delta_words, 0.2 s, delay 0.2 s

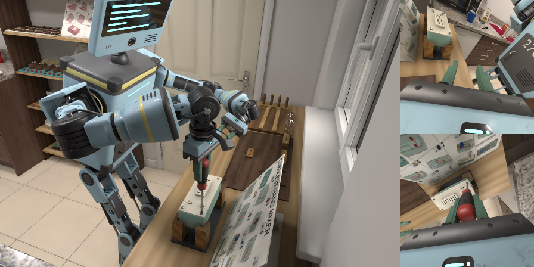R 13 468 591, 1 100 0, -55 1 -83, 29. L 87 578 960, -71 35 -61, -70 -24 67, 42. Base. Camera 760, 1 50 87, 100 -2 0

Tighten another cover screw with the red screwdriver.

R up 4 ccw 5 close 28 L right 0 B500500500
